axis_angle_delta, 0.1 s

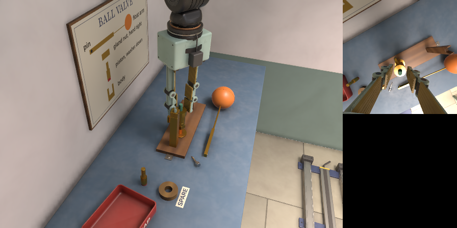R 781 -486 122, 0 0 -100, -59 -81 0, 47. Camera 596 175 645, 24 -74 -63, -95 -32 2

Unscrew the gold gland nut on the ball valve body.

position: 0.0 0.0 0.0; rotation: 0.01 0.01 1.00 0.4; gripper: 5.2
